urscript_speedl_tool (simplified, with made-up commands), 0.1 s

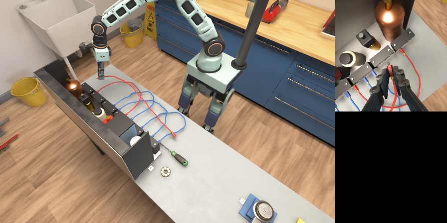R -379 753 773, -25 96 -11, -41 0 91, 13. Base. Camera 976, -2 82 57, 100 2 0

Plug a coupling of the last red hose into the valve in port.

speedl(in_tool([-0.061, 0.021, 0.193, 0.09, -0.03, -0.33]), a=5)
rq_move(255)
set_base([0.000, 0.000, 0.00])
